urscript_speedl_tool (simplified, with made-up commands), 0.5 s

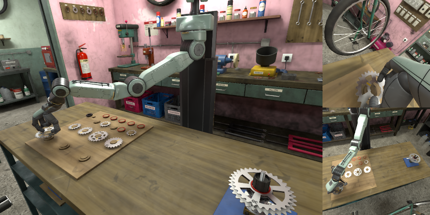R -585 408 765, -2 100 1, -98 -2 22, 25, tips 22 26 129, 23 87 131, 8 53 83, -13 49 73. Base. Camera 450, -2 37 93, 100 5 0

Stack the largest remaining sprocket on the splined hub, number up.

speedl(in_tool([0.053, -0.165, -0.049, 0.00, 0.01, -0.52]), a=5)
rq_move(233)
set_thumb([0.000, 0.000, 0.000])
set_index([0.000, 0.000, 0.000])
set_middle([0.000, 0.000, 0.000])
set_ring([0.000, 0.000, 0.000])
set_base([0.000, 0.000, 0.000])
